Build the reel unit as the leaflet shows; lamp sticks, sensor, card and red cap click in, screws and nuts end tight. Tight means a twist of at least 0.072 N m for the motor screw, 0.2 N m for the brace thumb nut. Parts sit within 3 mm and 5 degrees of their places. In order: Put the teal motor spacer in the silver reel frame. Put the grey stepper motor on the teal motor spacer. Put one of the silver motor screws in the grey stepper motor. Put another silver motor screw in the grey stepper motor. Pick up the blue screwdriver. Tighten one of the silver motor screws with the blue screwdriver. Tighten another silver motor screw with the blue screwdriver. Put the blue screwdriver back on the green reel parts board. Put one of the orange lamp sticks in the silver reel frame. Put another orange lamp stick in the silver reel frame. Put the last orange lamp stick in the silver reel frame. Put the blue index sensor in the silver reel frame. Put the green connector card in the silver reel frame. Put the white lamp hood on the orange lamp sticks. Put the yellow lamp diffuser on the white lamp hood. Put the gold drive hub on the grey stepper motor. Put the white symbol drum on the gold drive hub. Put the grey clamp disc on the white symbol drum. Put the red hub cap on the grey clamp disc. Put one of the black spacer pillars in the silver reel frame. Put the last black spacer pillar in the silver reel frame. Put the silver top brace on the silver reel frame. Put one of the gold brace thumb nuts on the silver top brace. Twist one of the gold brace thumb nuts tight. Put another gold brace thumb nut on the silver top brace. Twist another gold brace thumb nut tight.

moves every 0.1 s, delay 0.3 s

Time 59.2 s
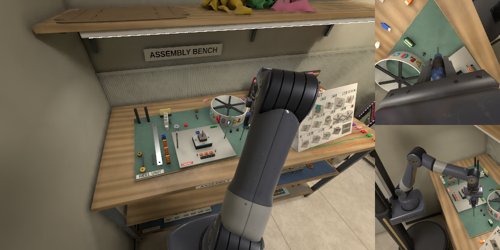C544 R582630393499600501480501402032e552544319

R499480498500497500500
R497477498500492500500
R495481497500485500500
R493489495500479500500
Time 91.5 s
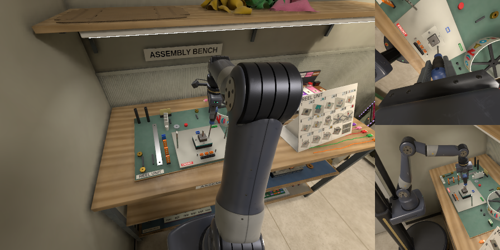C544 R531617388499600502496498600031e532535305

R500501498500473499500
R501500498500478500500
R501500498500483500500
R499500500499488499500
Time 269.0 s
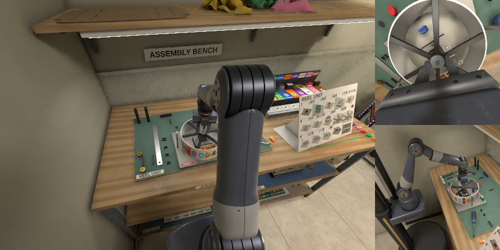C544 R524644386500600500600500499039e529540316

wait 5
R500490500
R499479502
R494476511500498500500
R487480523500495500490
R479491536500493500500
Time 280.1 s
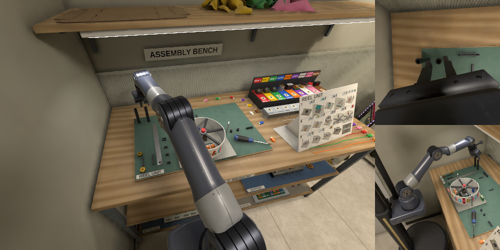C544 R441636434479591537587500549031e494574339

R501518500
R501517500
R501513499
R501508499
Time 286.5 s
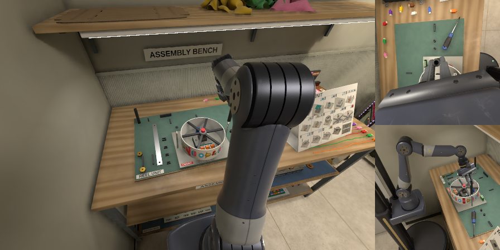C544 R557610395538590521548500413016e533533302

hold
R500508499
R501517499
R501524500
R500527499
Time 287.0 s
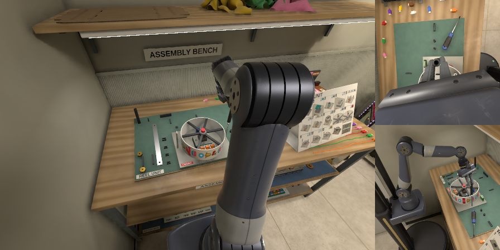C544 R557611395537590521548500413016e533533302

R500529499
R500529499
R501529499
R501529499
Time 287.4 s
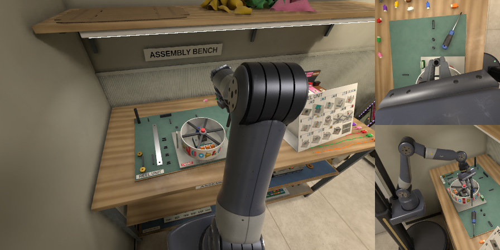C544 R557620395538590521548500413016e533535305

R500528499
R500526499
R500519498
R500512498
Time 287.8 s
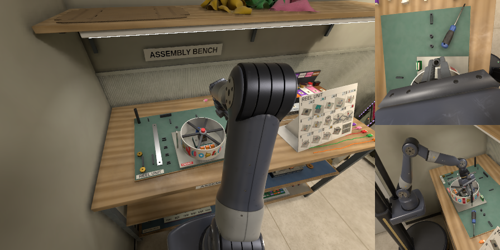C544 R557633395537590521549501413016e533537310

R500507498
R500505498
R501502498
hold
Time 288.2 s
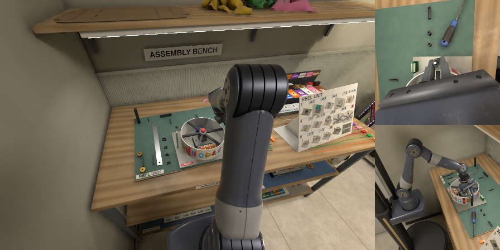C544 R557642395538590521549500413016e533539314

hold
R500499499500500500500
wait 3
R500499499500500500510
hold
hold
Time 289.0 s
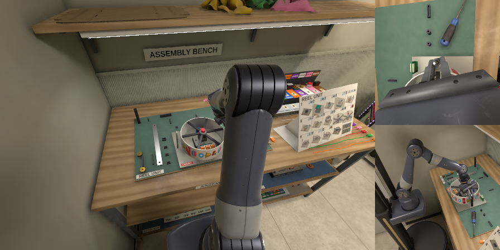C544 R557643395537590521549500413016e533540315

hold
hold
hold
R501489499
R501477499
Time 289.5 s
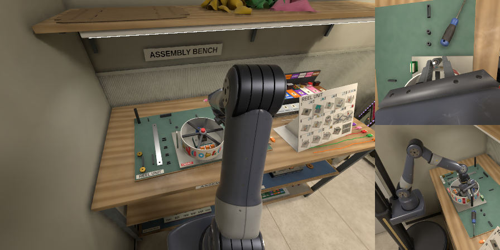C544 R557643395537590521549500413026e533540315

R500464499
R495458500500501501500
R476466506502504506500
R455482512503506512505
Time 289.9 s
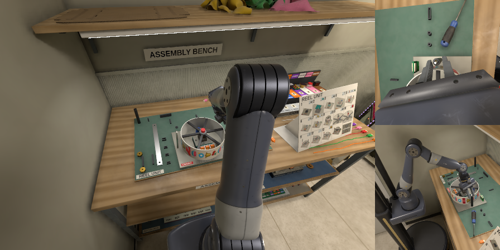C544 R557639395538590521549500413026e533538313

R444496516502507514500
R439502517502508515500
R438505517502509516500
R438505516502509517500
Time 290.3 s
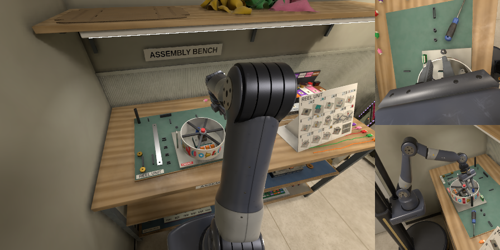C544 R547625398531593522544507410027e531536308

R439504516501509516500
R438504516500509516500
R437504516500509517500
R440503516500509516500
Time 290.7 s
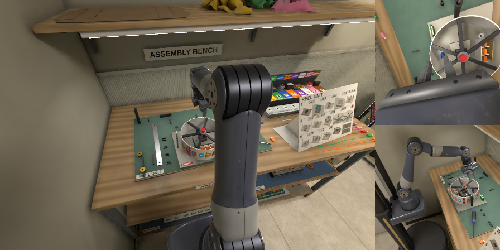C544 R524626404514597522532516407031e526540314

R441503516499509516500
R439504516498509516500
R438503516498509516500
R440502516497508516500
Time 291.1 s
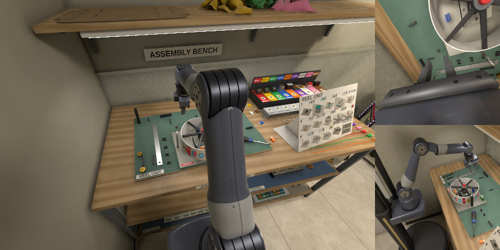C544 R494628412492597521512522403031e519545322

R440502516497508516500
R441503516496508516500
R439502516495508516500
R442502516495508515500
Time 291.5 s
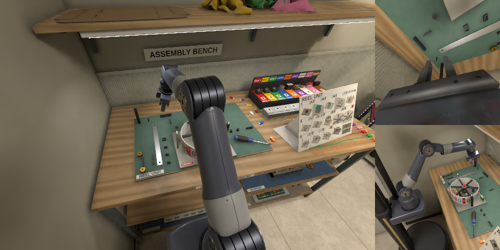C544 R470630419475595520496520402031e511555331

R447502514496507514500
R454503513496506513500
R469507509497504509500
R485512505498502505500
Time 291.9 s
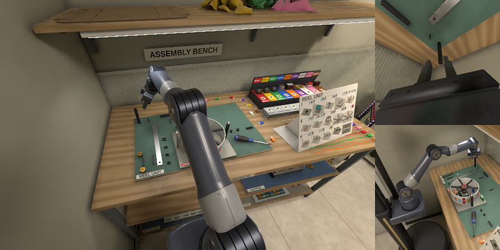C544 R441631426454587517479508403031e502569339

R496508501
hold
hold
hold
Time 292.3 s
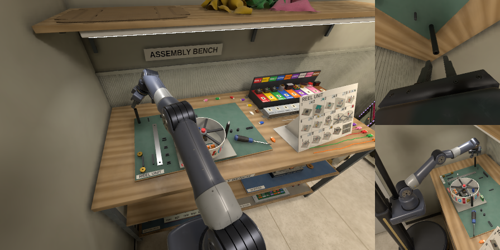C544 R427635430444582516473500404031e496584345

R501499500
hold
R501503499
R500510498
R500515498
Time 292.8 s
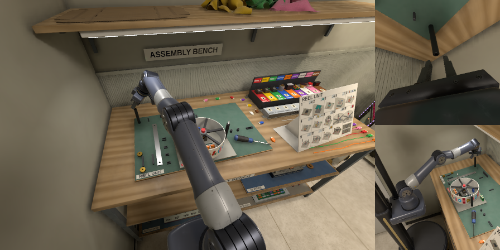C544 R426635431444581516473500404031e496584345

R500518498
R501516499
R501512499
R501506500
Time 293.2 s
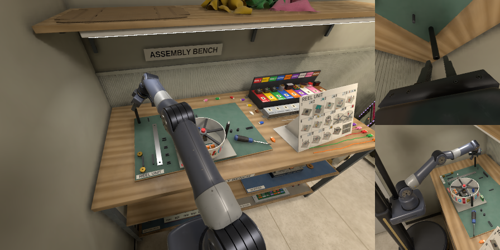C544 R426640430444581516473500404031e496584345

hold
hold
R501498499501500500477
hold
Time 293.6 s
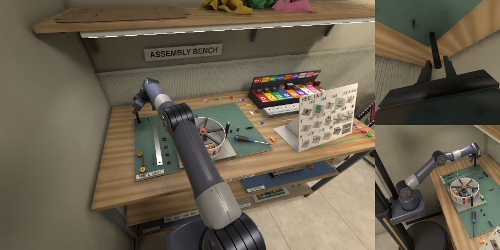C544 R426645430444581516473500404031e495586346

hold
hold
hold
hold
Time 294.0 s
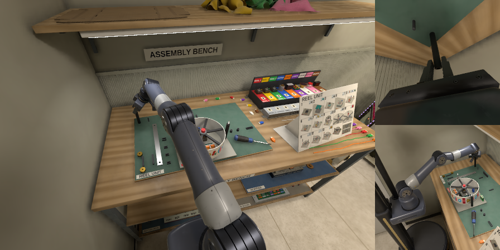C544 R426645431444581517473501404022e495585345

hold
hold
R502500499
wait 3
R502490499
R502480499
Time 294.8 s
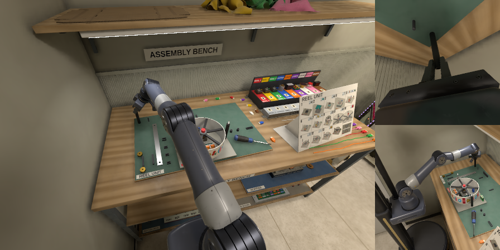C544 R426645431444581517473501404016e495585345

R501471499
R503470497
R513466490
R524467481500499501500
